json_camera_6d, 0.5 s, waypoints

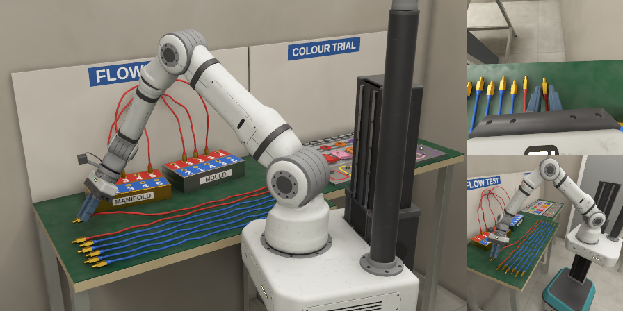R -421 170 1507, -50 87 1, -54 -31 78, 14. Base. Camera 1532, -2 -94 -35
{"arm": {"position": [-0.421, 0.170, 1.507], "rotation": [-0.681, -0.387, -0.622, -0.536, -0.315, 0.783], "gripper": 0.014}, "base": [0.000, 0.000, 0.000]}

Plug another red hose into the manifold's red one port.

{"arm": {"position": [-0.445, 0.108, 1.558], "rotation": [-0.681, 0.203, -0.704, -0.721, -0.353, 0.596], "gripper": 0.000}, "base": [0.000, 0.000, 0.000]}
